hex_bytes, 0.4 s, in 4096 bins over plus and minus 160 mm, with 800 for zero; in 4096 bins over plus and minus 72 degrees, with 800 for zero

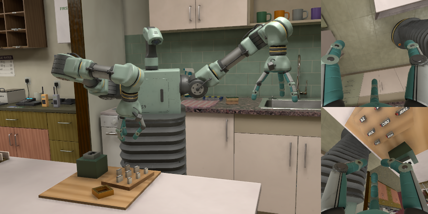R -137 307 1216, -13 96 24, -99 -13 2, 38, tips 0 -28 146, 22 13 146, -23 13 146. L 424 173 1200, 0 100 0, -100 0 6, 142, tips 0 82 147, 71 -41 147, -71 -41 147. Camera 463, -1 16 99, 100 3 0

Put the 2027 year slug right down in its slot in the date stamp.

8BE81BA447568255B0B6B8008008008008008008008008007FF7FB802800800800000800800800800800800800800800
